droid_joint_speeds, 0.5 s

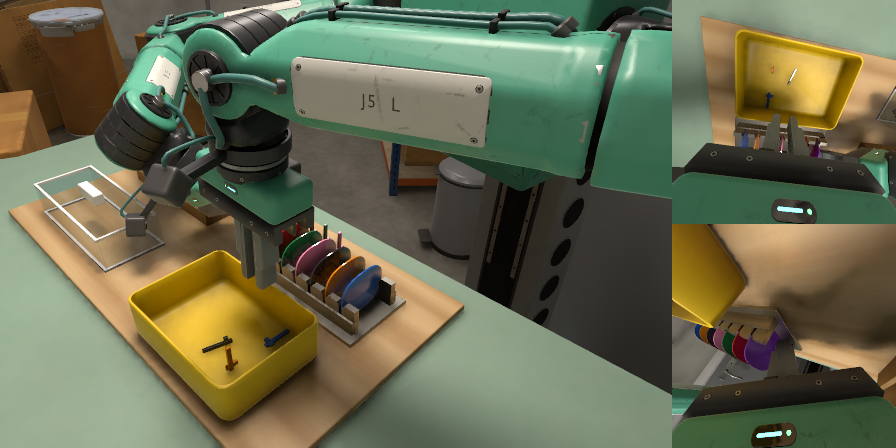R joints 81 28 -85 93 -51 80 -125, 488 5 891, -57 47 -67, -7 -85 -53, 0. L joints 106 35 -100 103 103 -84 77, 567 123 948, 1 -5 -100, 19 -98 5, 12. Torso joints 524. Camera 732 488 1267, -48 -68 -56, -82 58 0

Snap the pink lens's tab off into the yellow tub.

[0.00, 0.00, 0.00, 0.00, 0.00, 0.00, 0.00, 1.00, 0.09, 0.03, 0.03, 0.58, 0.03, 0.08, 0.53, 0.89, 0.002]
